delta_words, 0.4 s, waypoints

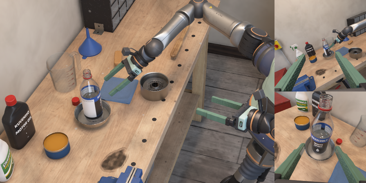R -168 1174 1309, -77 60 -20, -26 -1 97, 80. L 164 967 969, -80 14 58, 60 23 77, 80. Camera 1339, -4 68 73, 100 5 0

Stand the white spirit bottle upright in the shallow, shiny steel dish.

R right 30 up 29 away 7 tipright 3 L right 0
